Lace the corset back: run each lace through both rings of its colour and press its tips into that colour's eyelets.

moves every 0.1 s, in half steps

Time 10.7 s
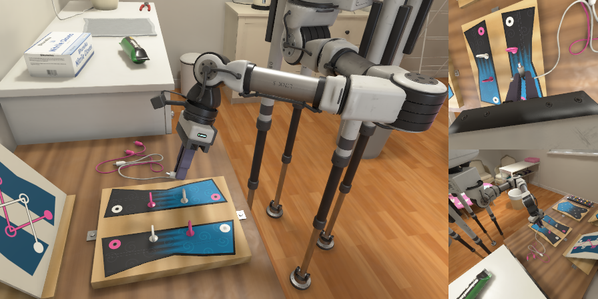C536 R485610376476593474471518594010e588556374

R571510481534504462500e508488504
R556510488531504469500
R538510494525504476500
R524508495515502486500
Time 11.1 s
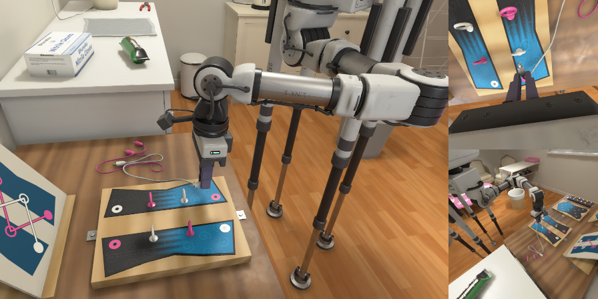C536 R498612373497600496477503597010e589555374

R512506499508500494500
R504502499503500498500
hold
hold
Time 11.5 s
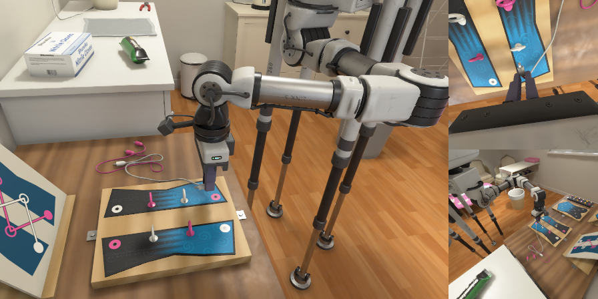C536 R499613373500600500477500597010e589555374

R493510498
R486520498
R476526498
R470528497
